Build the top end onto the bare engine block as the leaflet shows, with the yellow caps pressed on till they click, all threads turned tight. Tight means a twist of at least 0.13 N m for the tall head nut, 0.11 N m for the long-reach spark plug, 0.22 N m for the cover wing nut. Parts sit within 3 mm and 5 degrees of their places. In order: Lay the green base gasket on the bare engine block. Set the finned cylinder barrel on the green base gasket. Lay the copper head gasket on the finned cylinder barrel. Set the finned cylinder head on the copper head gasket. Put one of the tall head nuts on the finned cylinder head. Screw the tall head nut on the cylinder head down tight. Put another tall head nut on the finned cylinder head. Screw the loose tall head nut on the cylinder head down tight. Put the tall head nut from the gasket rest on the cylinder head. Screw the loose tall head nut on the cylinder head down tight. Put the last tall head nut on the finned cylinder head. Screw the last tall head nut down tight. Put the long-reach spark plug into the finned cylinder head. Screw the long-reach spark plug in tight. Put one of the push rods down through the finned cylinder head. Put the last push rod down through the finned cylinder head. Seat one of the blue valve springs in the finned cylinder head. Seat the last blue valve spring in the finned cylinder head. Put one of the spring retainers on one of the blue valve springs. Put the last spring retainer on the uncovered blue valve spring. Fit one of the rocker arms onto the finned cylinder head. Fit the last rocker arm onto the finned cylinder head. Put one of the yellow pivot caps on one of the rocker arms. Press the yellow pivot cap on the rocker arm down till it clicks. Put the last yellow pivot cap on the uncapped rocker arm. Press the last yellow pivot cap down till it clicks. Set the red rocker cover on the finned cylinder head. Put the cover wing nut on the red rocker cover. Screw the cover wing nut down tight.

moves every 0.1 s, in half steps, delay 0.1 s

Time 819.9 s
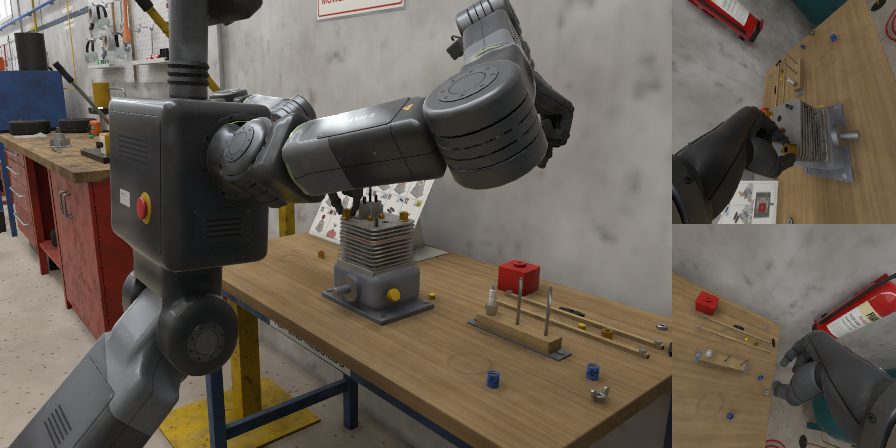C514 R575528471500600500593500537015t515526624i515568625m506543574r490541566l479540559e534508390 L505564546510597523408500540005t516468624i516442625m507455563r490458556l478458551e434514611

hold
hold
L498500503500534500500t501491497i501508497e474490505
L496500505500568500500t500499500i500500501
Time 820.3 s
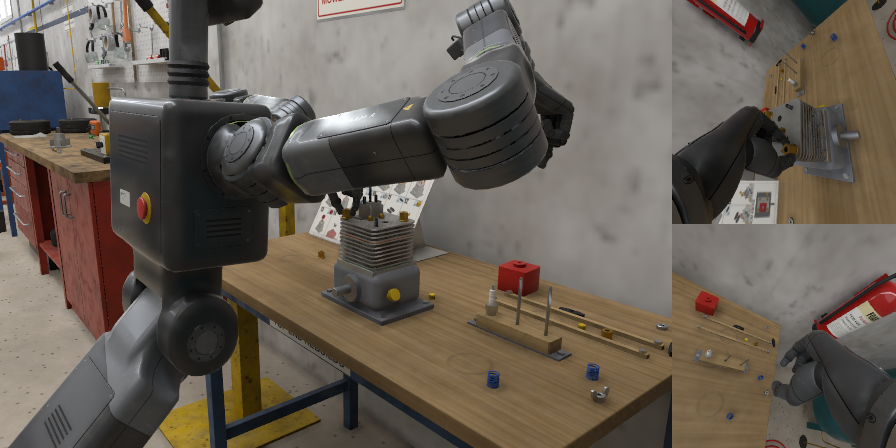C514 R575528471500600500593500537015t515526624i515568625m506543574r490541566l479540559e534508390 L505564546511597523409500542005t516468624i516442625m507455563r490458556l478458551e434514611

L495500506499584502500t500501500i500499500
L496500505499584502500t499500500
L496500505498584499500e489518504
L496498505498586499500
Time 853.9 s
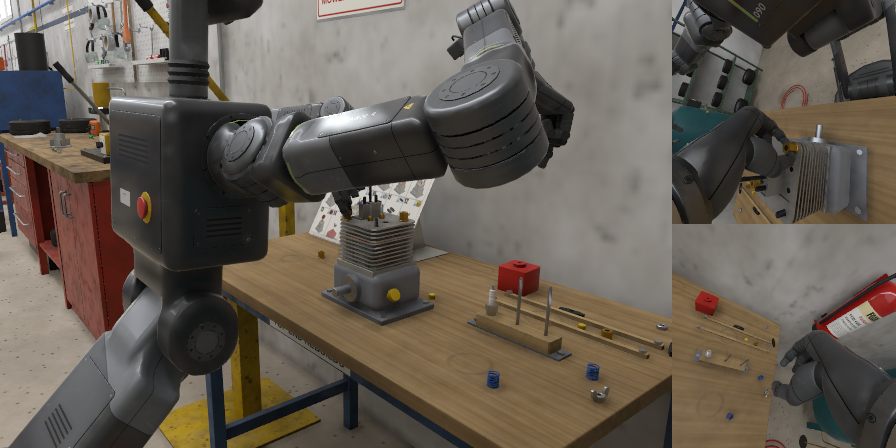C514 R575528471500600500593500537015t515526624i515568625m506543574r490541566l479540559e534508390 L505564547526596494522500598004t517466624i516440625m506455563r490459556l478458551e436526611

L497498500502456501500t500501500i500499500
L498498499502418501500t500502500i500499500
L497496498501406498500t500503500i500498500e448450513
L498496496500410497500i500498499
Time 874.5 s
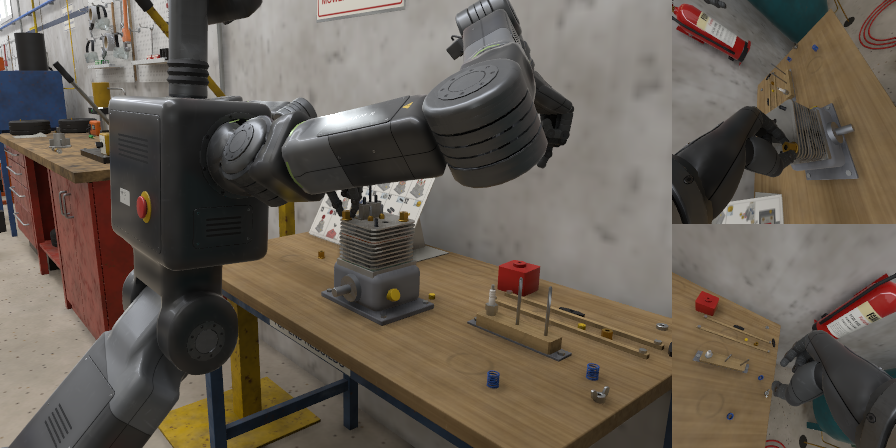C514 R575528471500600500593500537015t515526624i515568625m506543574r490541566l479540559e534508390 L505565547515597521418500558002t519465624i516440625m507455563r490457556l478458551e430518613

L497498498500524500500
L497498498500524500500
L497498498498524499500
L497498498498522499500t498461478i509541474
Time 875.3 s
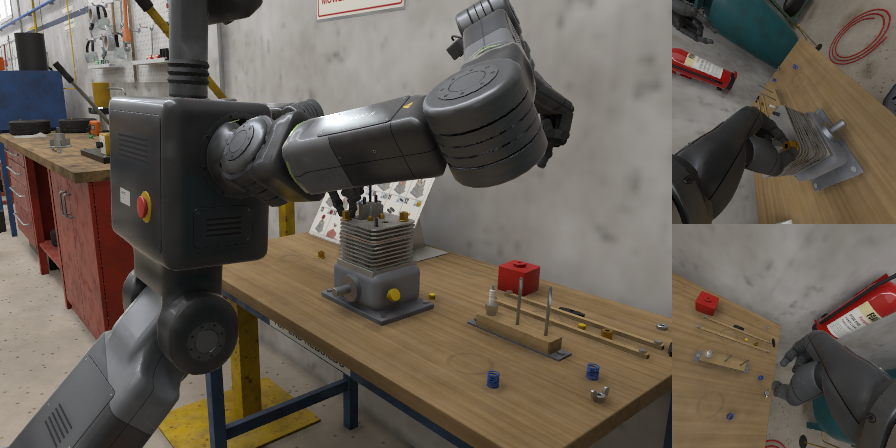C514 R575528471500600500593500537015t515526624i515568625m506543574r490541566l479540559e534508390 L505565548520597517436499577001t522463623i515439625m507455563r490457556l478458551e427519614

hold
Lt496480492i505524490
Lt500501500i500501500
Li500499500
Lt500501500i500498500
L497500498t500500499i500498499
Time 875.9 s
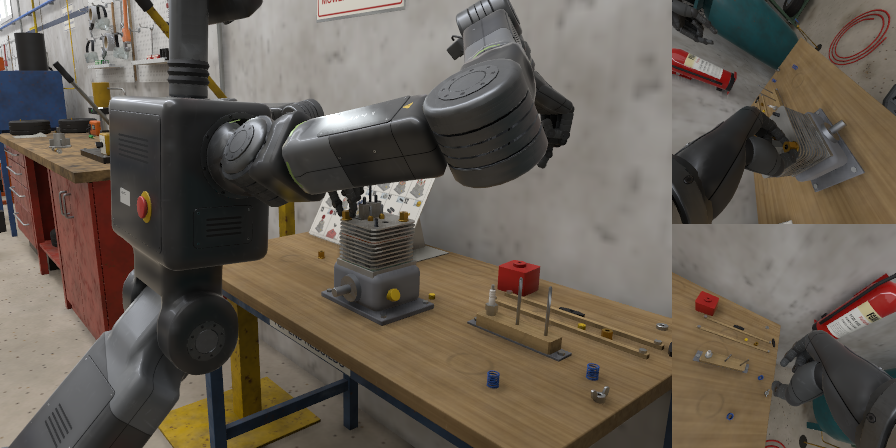C514 R575528471500600500593500537015t515526624i515568625m506543574r490541566l479540559e534508390 L505564547520597517437499577005t522466624i515438626m507455563r490457556l478458551e427519614

Lt500501499i500498499e500492500
Lt497507500i500495500m500501504r500502504l500500502
Lt494508501l500501503
Lt494506501i500498500m499500507r500502507l501502506
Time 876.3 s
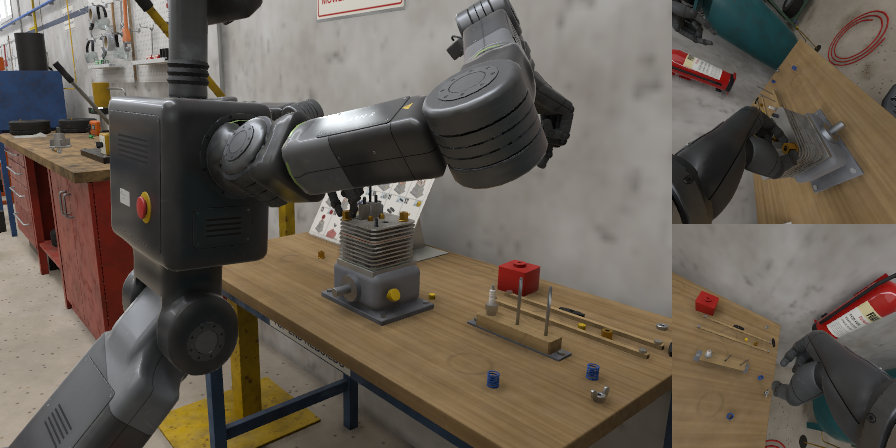C514 R575528471500600500593500537015t515526624i515568625m506543574r490541566l479540559e534508390 L505565547519597517437499578008t522469623i515434625m507456564r490457557l478458551e427518614

Lt496502501m499500506
Li500501500m500500506l500500503
Lt499499500m500501504r500500502l500500502
Lm500500502r500500502l500500502
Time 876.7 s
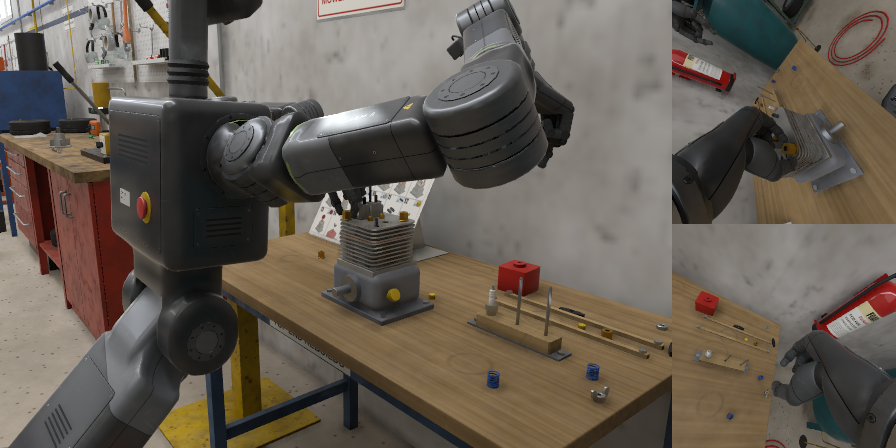C514 R575528471500600500593500537015t515526624i515568625m506543574r490541566l479540559e534508390 L505565547519597517437499578015t516474625i515432625m506457571r490459563l479460557e427518614

Lm500500501r500500502
Lm500499501
R502504504500504500500i500501500 L498490503l500501501
R523532512503522502500 L496452505497494500500
R548564523506542502500 L493412512495486504500
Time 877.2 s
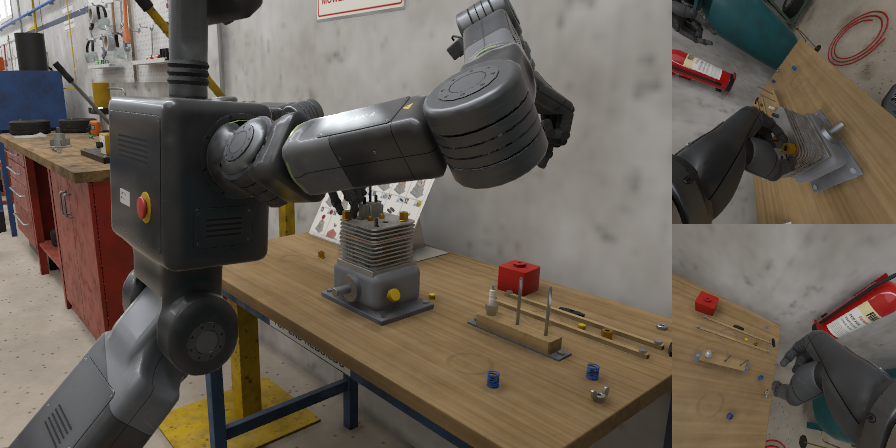C514 R575528471500600501593500536015t515526624i515568625m506543574r490541566l479540559e535508390 L505564547519597517437499577014t516473624i515432625m506456574r490459566l479461559e427518614

R562584531509554502500 L480404537492482507500
R563588532510558500500 L464424568494482508500
R560586533508558499500 L450446590494482508500
R560586533510558497500e538480569 L443458600492482507500e401500506
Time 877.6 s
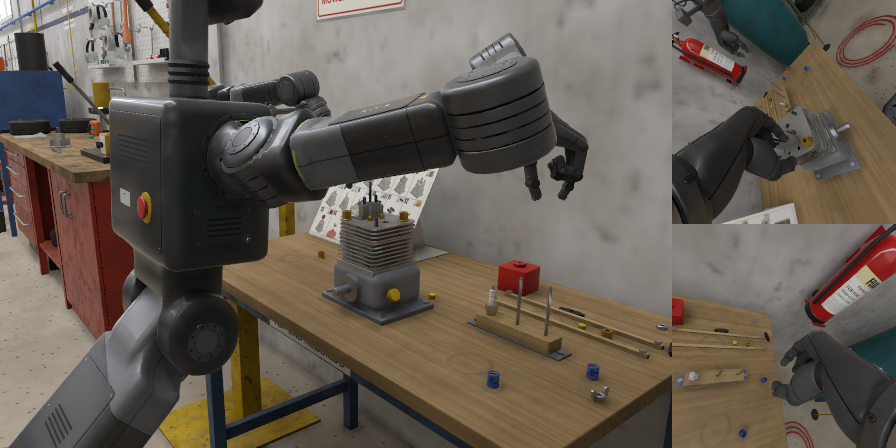C514 R586544476499600506600501503015t515526624i515569625m506543574r490541566l479540559e540506397 L501548553514598514429500570014t516473624i515432625m506456574r490459566l478461560e419512614

R560584533510558497500 L443468600492484507500
R562586531511558496500 L441470598494484505500
R562586531509556494500 L443472600494484505500
R562586531508556493500 L443472600494484505500
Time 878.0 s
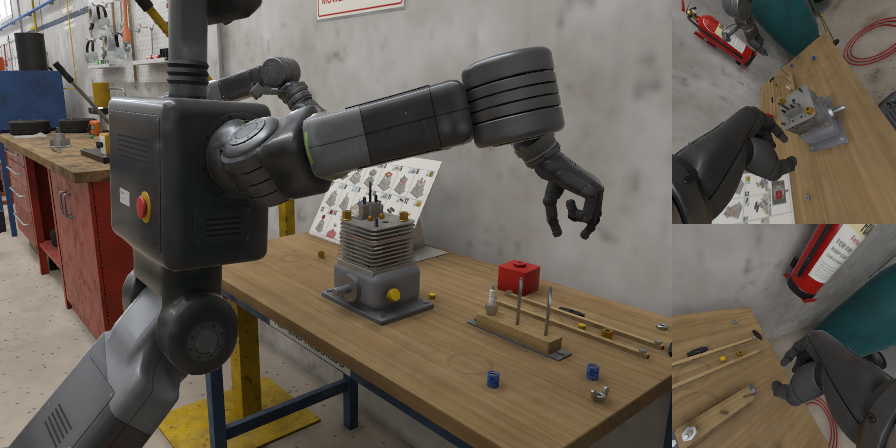C514 R599562483504599512593501463015t515526624i515569625m506543574r490541566l479540559e548503412 L489541574509599511421500561014t516473624i515432625m506456574r490459566l478461560e400513615

R562586531508558493500 L443470600492484507500
R559584532508558493500 L443472600492486507500
R559584532508556493500 L444472598494486505500e455504486
R557584530506554492500 L443472597494484505500e461500488
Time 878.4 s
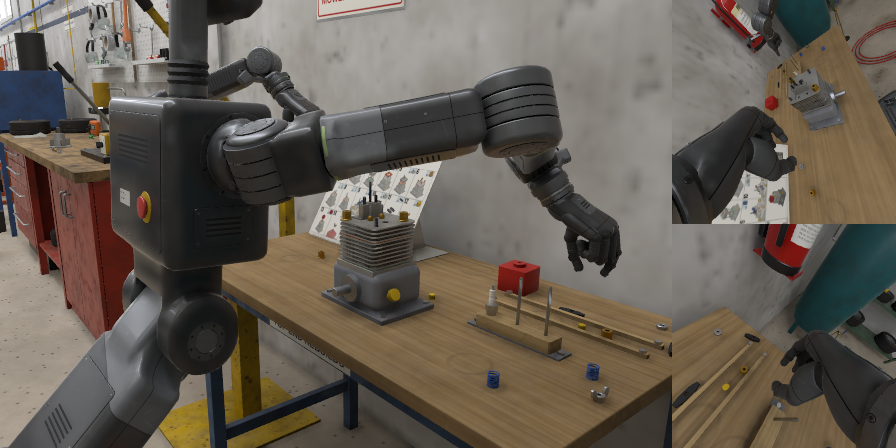C514 R613580490513598514571500430015t515526624i515569625m506543574r490541566l479540559e555509433 L478535594504600506415500552014t516473624i515432625m506456574r490459566l478461560e386516612

R551580526504548491500 L447472590495484504500e473498490
R542574521503540492500 L452474581495486504500
R526562512504526495500 L462478564496490502500
R512544504502512497500 L472484544498494503500
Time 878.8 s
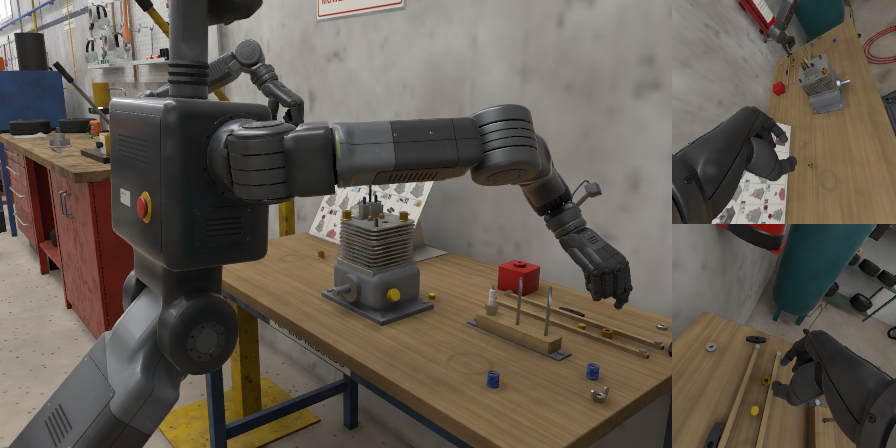C514 R624597496522597510543500410015t515526624i515569625m506543574r490541566l479540559e557522455 L467530613501600501410501543014t516473624i515432625m506456574r490459566l478461560e379517610

R502524497 L484490521
L495494504502498501500
R501498496
hold
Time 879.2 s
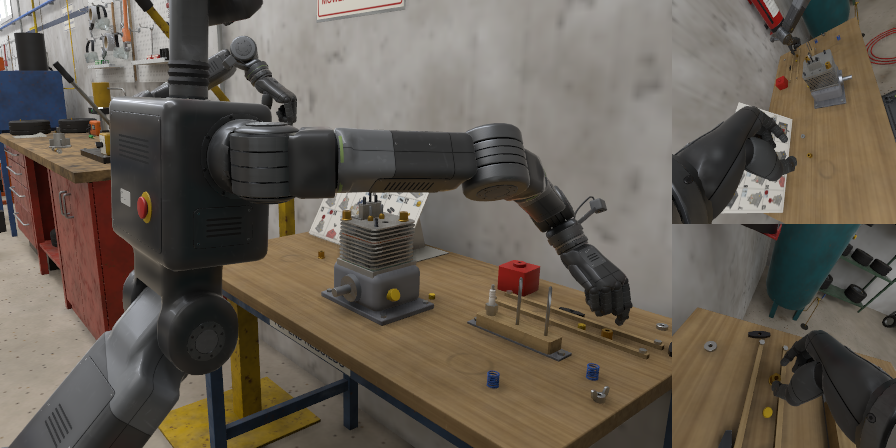C514 R625603496524597510538500408015t515526624i515569625m506543574r490541566l479540559e556527459 L463528619500600500408500540014t516473624i515432625m506456574r490459566l478461560e379517610

L501498498500500500500
hold
hold
hold
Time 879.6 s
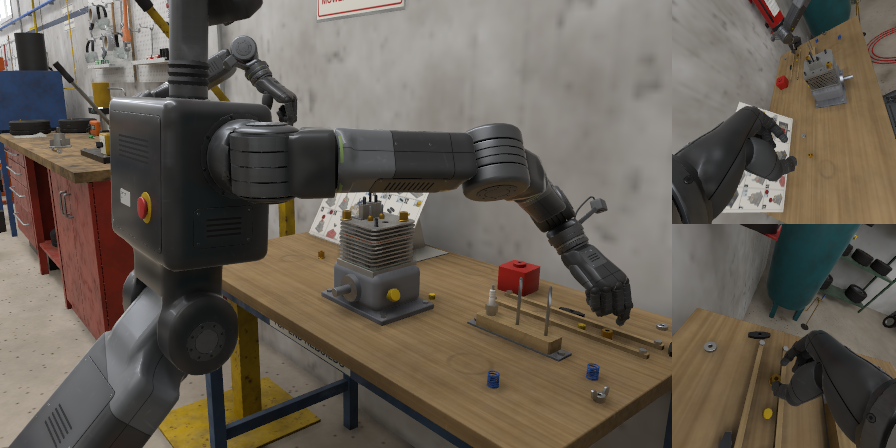C514 R625603496524597510539500408015t515526624i515569625m506543574r490541566l479540559e556527459 L463528620500600500408500540014t516473624i515432625m506456574r490459566l478461560e379517610

L498498496
R501498496 L499498494
R502500494 L500496493
hold
hold
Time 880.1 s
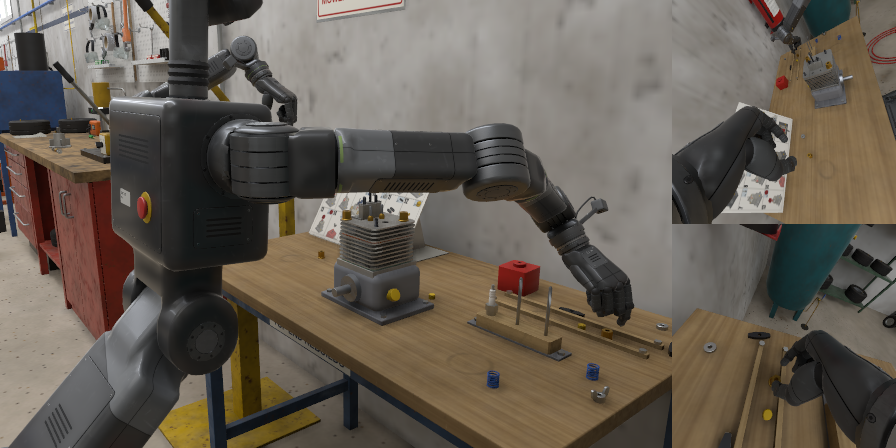C514 R626604496524597510539500408015t515526624i515569625m506543574r490541566l479540559e556527459 L464528619500600500408500540014t516473624i515432625m506456574r490459566l478461560e379517610

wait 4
R494514501500502500500
R492530504500504500500
R494538505
R498528503
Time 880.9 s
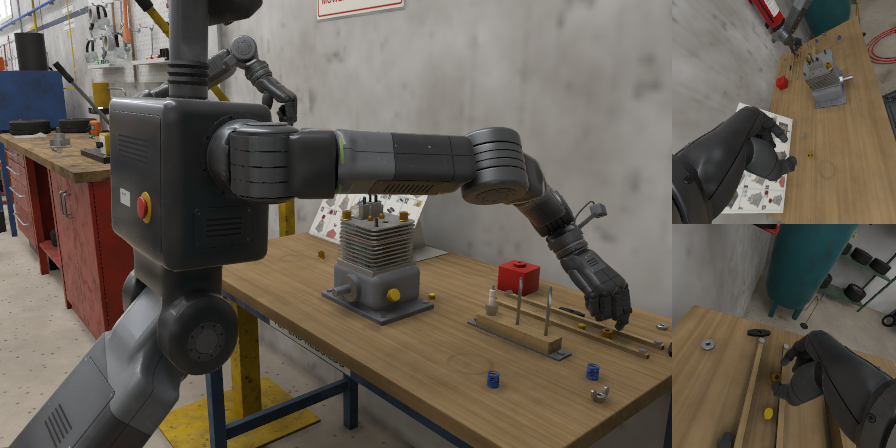C514 R625607496524597510537500407015t515526624i515569625m506543574r490541566l479540559e556530461 L464528619500600500408500540014t516473624i515432625m506456574r490459566l478461560e379517610

R497516500
R498504499
hold
Rt500502500i500498500
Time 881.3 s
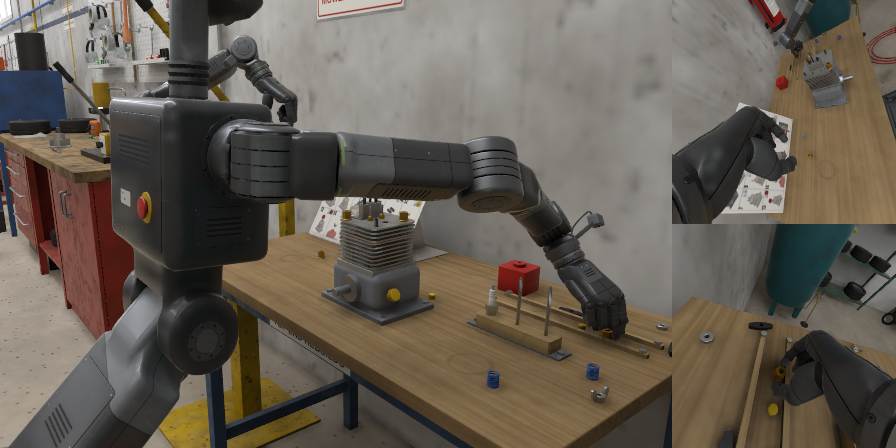C514 R625611497524597510537500407015t515526624i515569625m506543574r490541566l479540559e555532462 L464528619500600500408500540014t516473624i515432625m506456574r490459566l478461560e379517610

Rt500504500i500496500
Ri500496500
Rt500503500i500495500
Rt500503500i500495500
Rt500503500i500495500
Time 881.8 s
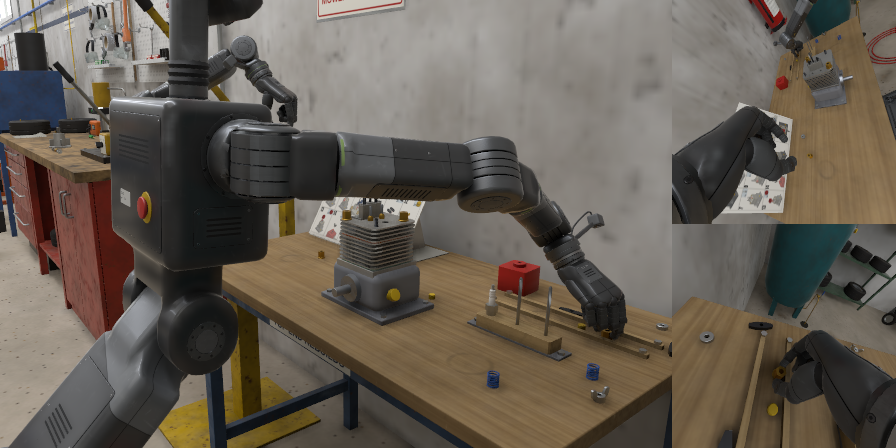C514 R625611497524597510537500407009t515530624i515565625m506543574r490541566l479540559e555532462 L464528619500600500408500540014t516473624i515432625m506456574r490459566l478461560e379517610

Rt500503500i500495500
Rt500501500i500499500
Rt501505499i501494498m500500499
Rt501512497i502488496m500500497r500500497l500500498
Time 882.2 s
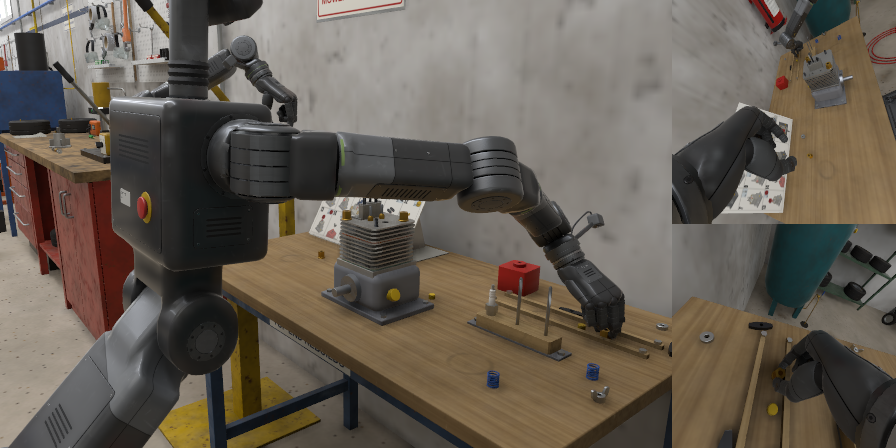C514 R625611497524597510537500407006t515531624i515561626m506543574r490541566l479540559e555532462 L464528619500600500408500540014t516473624i515432625m506456574r490459566l478461560e379517610

Rt502517495i503484494
Rt502516494m500500497r500500497l501500497
Rt502517494i503483494m500500497r500500497
Rm500500497l501500498
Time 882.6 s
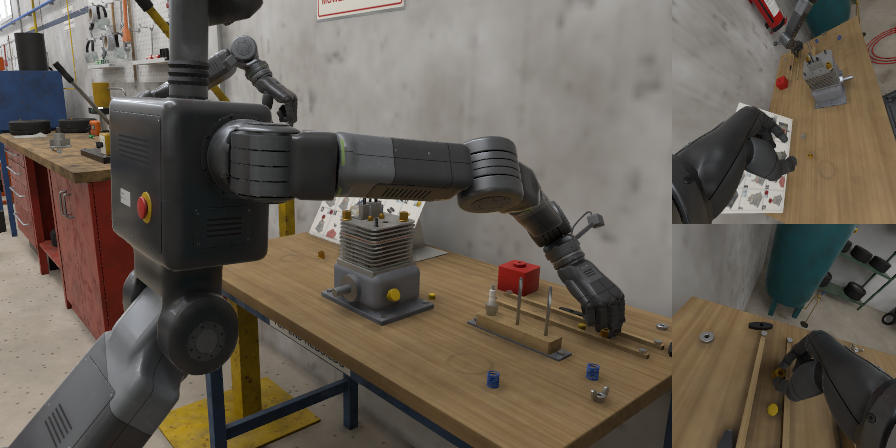C514 R625611497524597510537500407004t515533624i516559625m506543571r490540563l479540557e555532462 L464528619500600500408500540014t516473624i515432625m506456574r490459566l478461560e379517610

Rm500500497r500500497l500500498
hold
R500494497m500500497r500500497l500500498
R500490497
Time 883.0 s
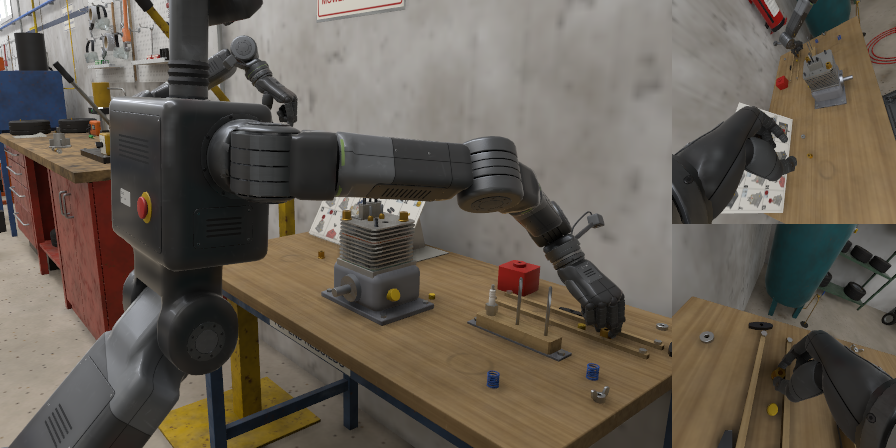C514 R625611497524597510537500407004t515533624i517559625m506544568r491540560l479540554e555532462 L464528619500600500408500540014t516473624i515432625m506456574r490459566l478461560e379517610

R500482497m500500497r499501498l500501498
R498476499
R498474499m500501498
R500476497m500501498r500501499l500501499
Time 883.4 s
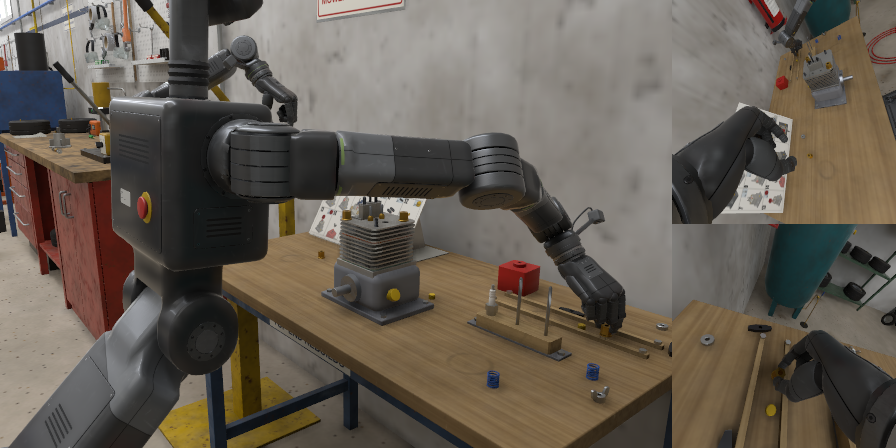C514 R624608497524597510537500407004t515533624i517559625m507544565r490541557l479541552e556530461 L464528619500600500408500540014t516473624i515432625m506456574r490459566l478461560e379517610

R487464500500490500500
R463444510500474500500
R438434516500456500500r500501499e507426430
R422440521500444500500
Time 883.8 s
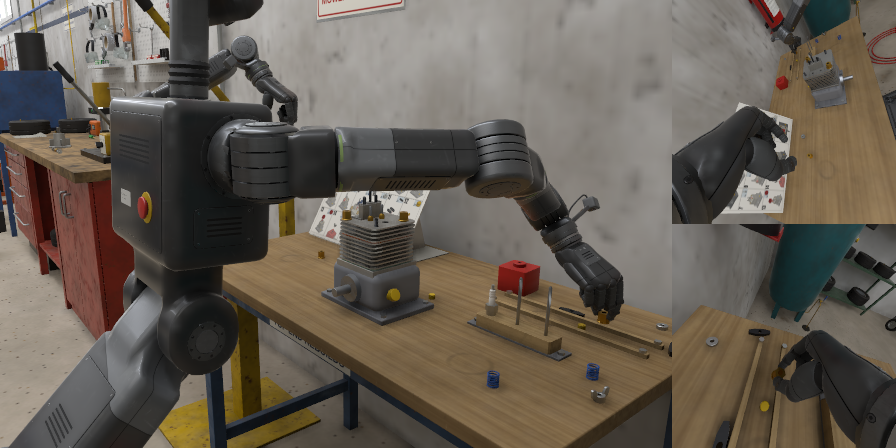C514 R622601498523597511544500410004t515533624i517559625m507545563r490542557l478541551e557524456 L464528619500600500408500540014t516473624i515432625m506456574r490459566l478461560e379517610

R413452523499438502500
R411458526499436502500
R411458529500436503500
R412458527502436501500e492490434
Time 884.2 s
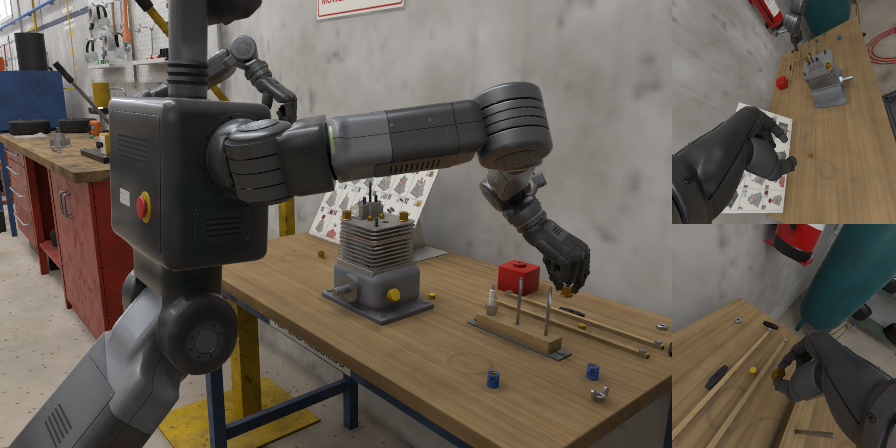C514 R605590503517597519577499436004t515533624i517559625m507545563r490542556l478542551e557512441 L463528619500600500408500540014t516473624i515432625m506456574r490459566l478461560e379516610

R412458527502436501500e491496436
R415458524500436500500
R415456527500436500500
R412460527499436502500
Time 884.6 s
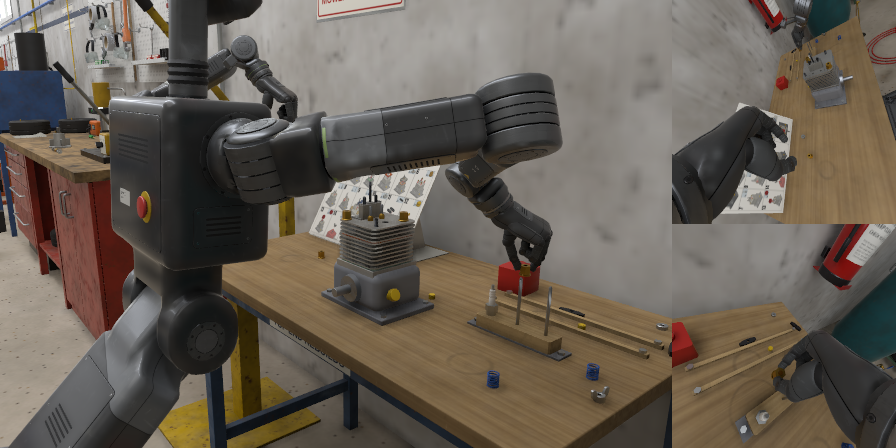C514 R587582509507597525597499476004t515533624i517559625m507545563r490542556l478542551e555509429 L464528619500600500408500540014t516473624i515432625m506456574r490459566l478461560e379516610

R414456528500436503500 L498498499
R414456528502438501500t503517495r500501500
R414458528502436501500e488482476
R412458527502436501500e488478479
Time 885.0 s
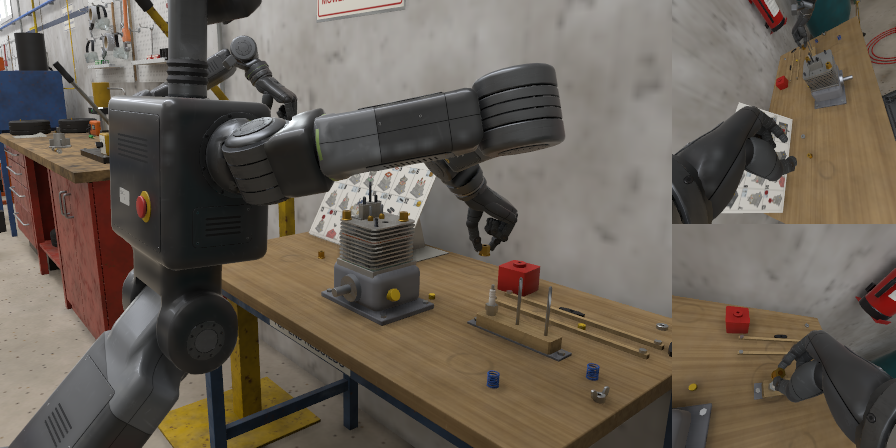C514 R569573515495597525598500520004t515533624i517559625m507545563r490543556l478542551e552507421 L463528619500600500408500540014t516473624i515432625m506456574r490459566l478461560e379516610

R414456528500436500500
R414456528500436500500
R414458531499436502500
R414458528500436503500
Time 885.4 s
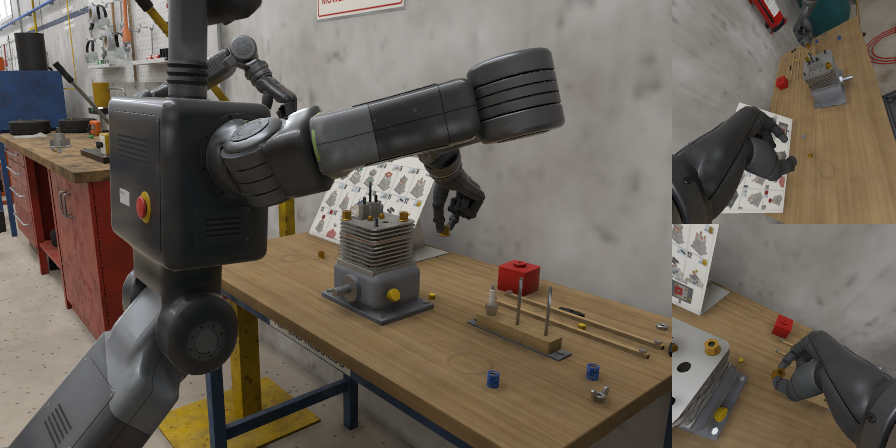C514 R551565521485597520579499561004t516533624i517559626m507545563r490543556l478542551e551502419 L463528619500600500408500540014t516473624i515432625m506456574r490459566l478461560e379516610

R413458530502436501500
R414458528502438501500e500478530
R418464529500440500500e503478540
R425472526500444500500e506488542
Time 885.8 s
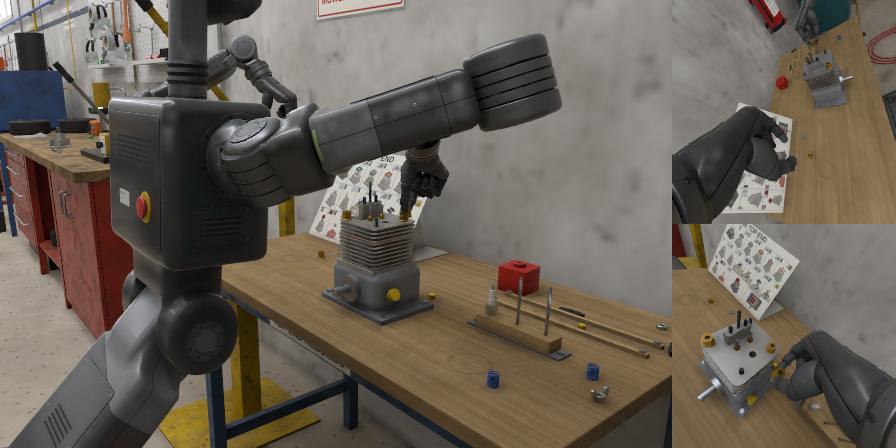C514 R532557527477597511545500589004t516533624i517559626m507545563r490543556l478542551e550498423 L463528619500600500408500540014t516473624i515432625m506456574r490459566l478461560e379516610

R441492518500456500500e508498536
R468516509500474503500e507508528
R489524502e506510512
R497516498
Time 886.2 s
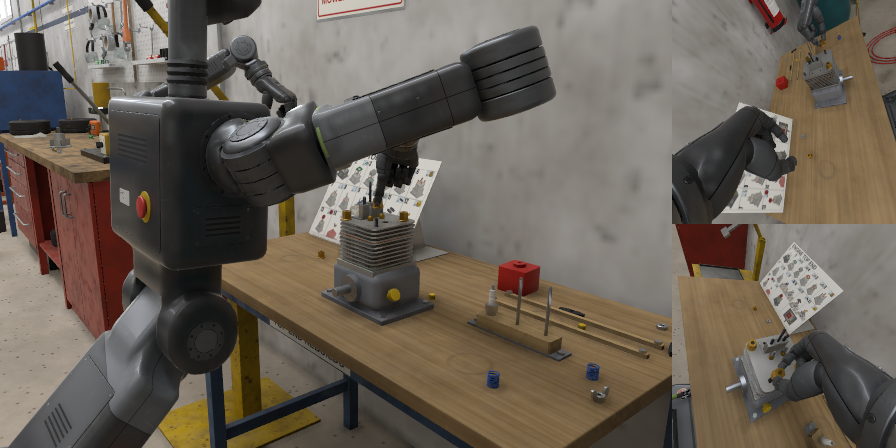C514 R520555531475597504516500599004t516533624i517559626m507545563r490543556l478542551e552497430 L463528619500600500408500540014t516473624i515432625m506456574r490459566l478461560e379516610

hold
hold
hold
hold
hold
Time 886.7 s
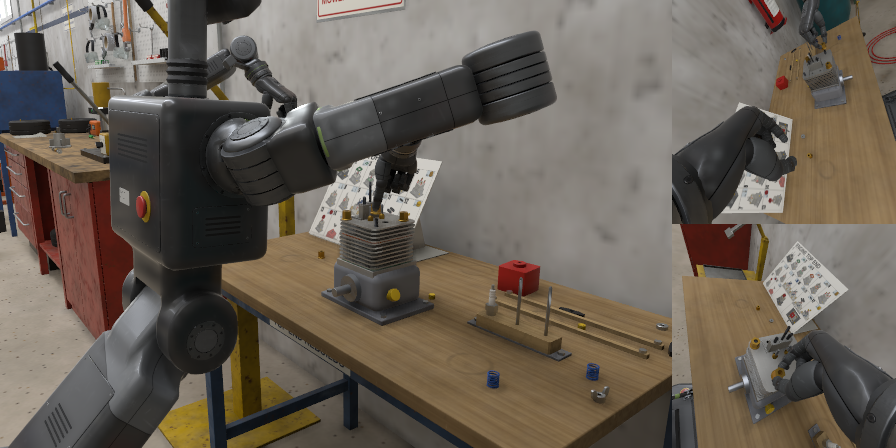C514 R520557531474597504515500599004t516533624i517559626m507545563r490543556l478542551e552498431 L463528619500600500408500540014t516473624i515432625m506456574r490459566l478461560e379516610

R502500497
hold
hold
R501498498
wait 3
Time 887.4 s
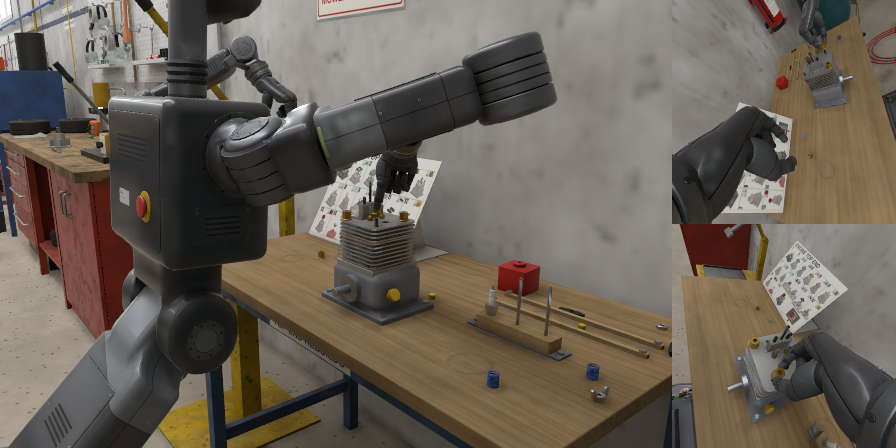C514 R520557531474597504515500599004t516533624i517559626m507545563r490543556l478542551e552498431 L463528619500600500408500540014t516473624i515432625m506456574r490459566l478461560e379516610

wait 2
R501504498501498498500
R501508498
R501510498
R500508497
R500508497
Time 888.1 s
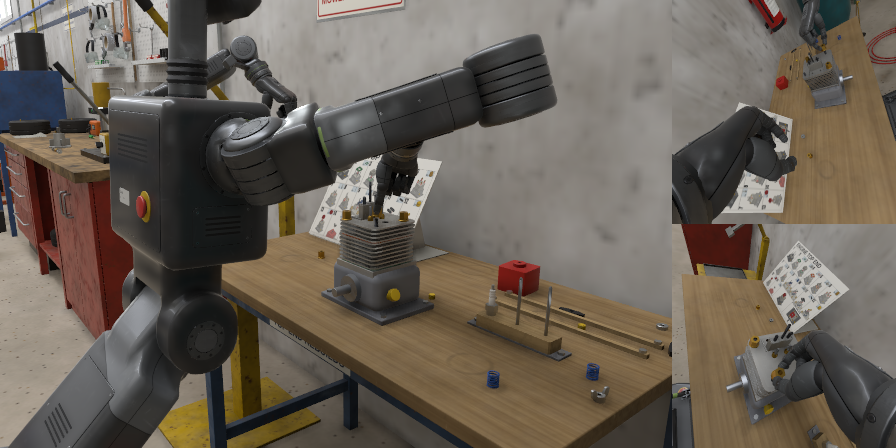C514 R521559532475597504514500599004t516533624i517559626m507545563r490543556l478542551e553499431 L463528619500600500408500540014t516473624i515432625m506456574r490459566l478461560e379516610

R501510496
R501514498
R500518497
R500512497
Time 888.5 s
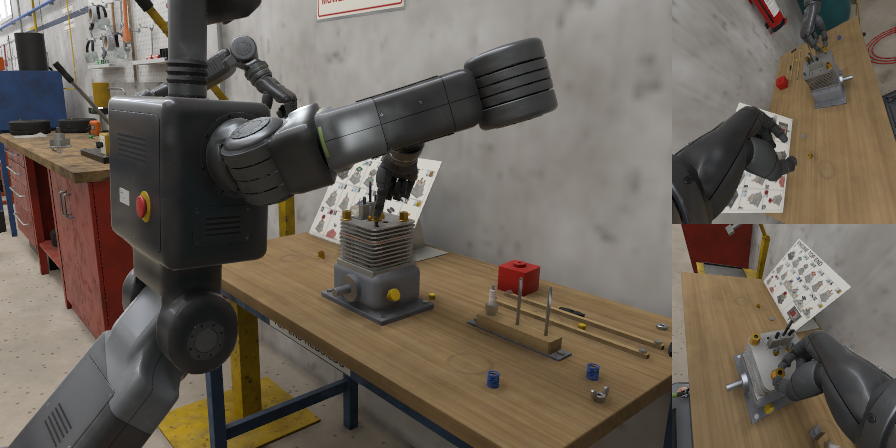C514 R520561531475597504514500599004t516533624i517559626m507545563r490543556l478542551e553500432 L463528619500600500408500540014t516473624i515432625m506456574r490459566l478461560e379516610

hold
hold
R502500497498526499500t502509497i501492497
R502500494498552499500t500499500i500499500e498490503
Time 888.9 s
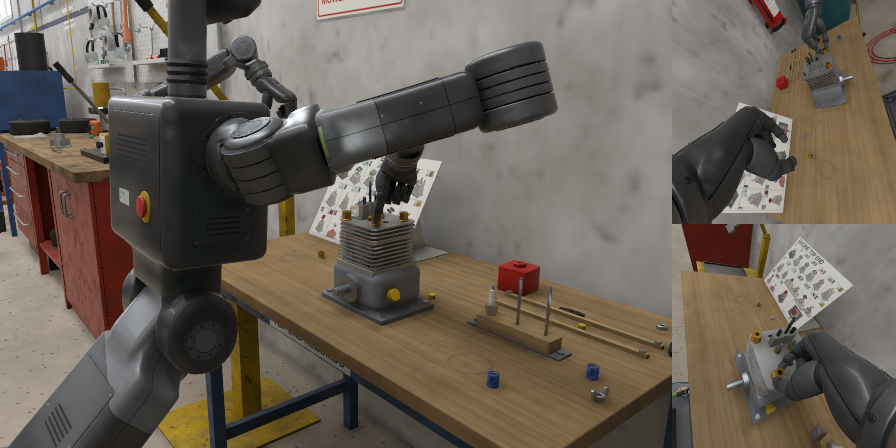C514 R520563531475597504514500599004t516533624i517559625m507545563r490543556l478542551e553500432 L463528619500600500408500540014t516473624i515432625m506456574r490459566l478461560e379516610

R500500493500566500500i499500500
R499500494502576501500t499500500i500499500
R499498494500586500500t500501500
R496498495500594500500e495470591
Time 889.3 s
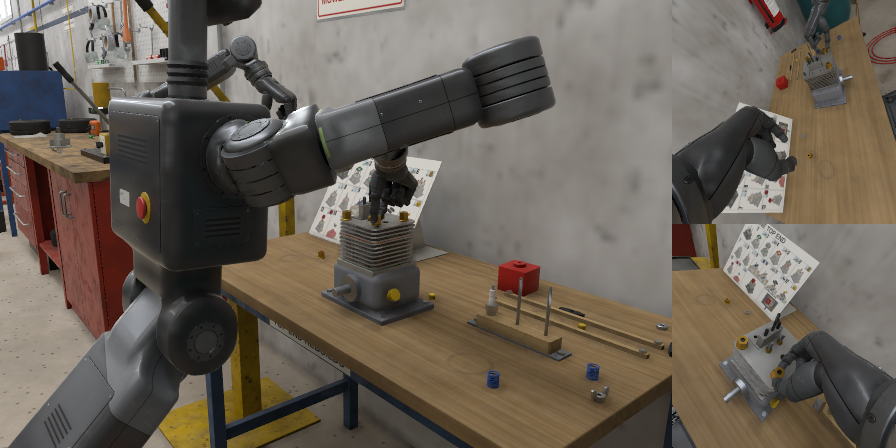C514 R521563531479597513554500584007t516531624i516561626m507545563r490543556l478542551e553499434 L463528619500600500408500540014t516473624i515432625m506456574r490459566l478461560e379517610

R494498495500602500500
R492498497501608498500t501503499e472462641
R493500500501614498500t502504499e461468648
R493500500498614499500t502505499e450474640
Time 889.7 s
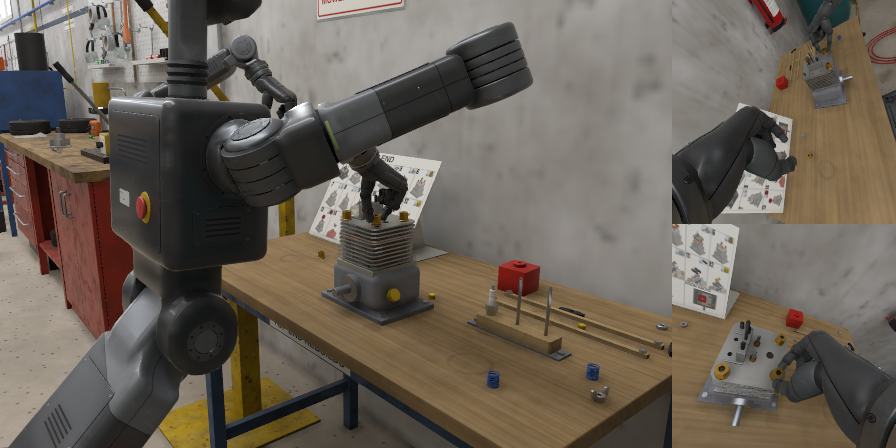C514 R520563530495597525598500521007t515530625i517560626m507545563r490543556l478542551e548491463 L463528619500600500408500540014t516473624i515432625m506456574r490459566l478461560e379516610

R494500498497614500500t503505499e447482620
R494500498499614502500e442482601
R496498499500614500500t503506499e443482582
R497498500500614500500t503506499i500499499
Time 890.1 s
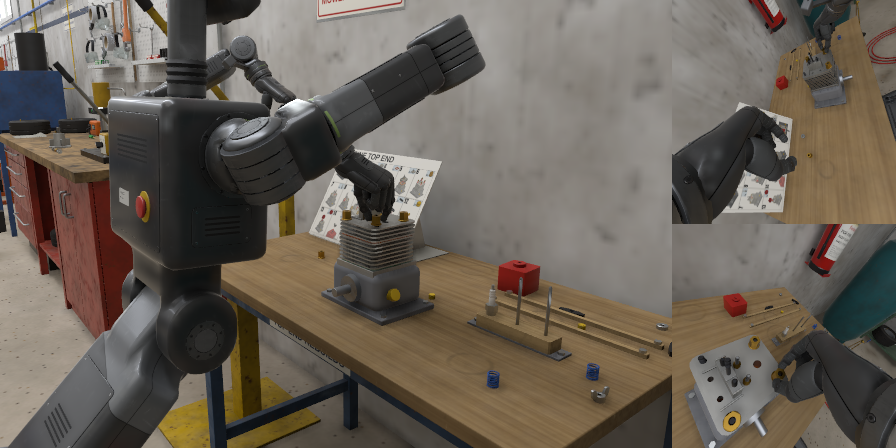C514 R520563531512597523589500454007t515530625i517560626m507545563r490543556l478542551e540488480 L463528619500600500408500540014t516473624i515432625m506456574r490459566l478461560e379516610

R496500502499614502500e458494553
R498502503499614502500t504507498e466498542
R499498504500614503500t502506499i499500500m500499505r500498505l500498504
R499500502500598503500t501507499i500495499m500499511r500497509l501498508
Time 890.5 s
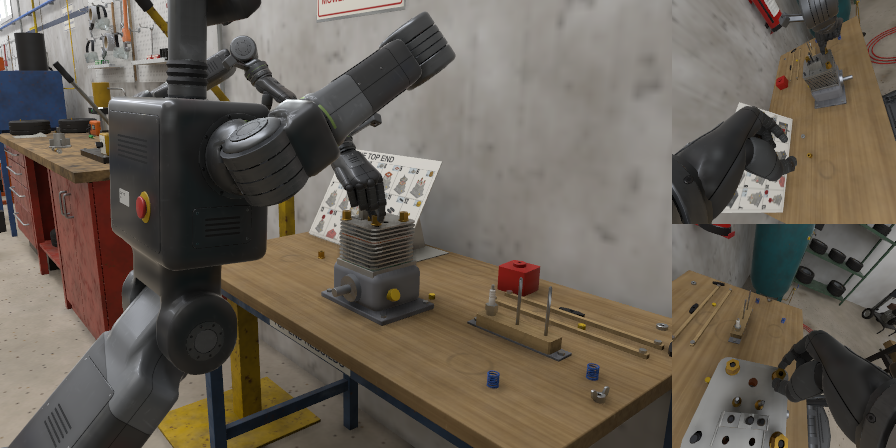C514 R519563531526596505521499402006t516531624i516561625m507545563r490543556l478541551e532488492 L463528619500600500408500540014t516473624i515432625m506456574r490459566l478461560e379516610

R500500500500558503500t500511497i501489497m500499507r500498506l501499505
Rt501515495i502485495m500501500r500501500l501501499
Rt502512496i502489496m500500497r500500497l501500498
Rt502509498i501492498m500500497r500500497l500500498
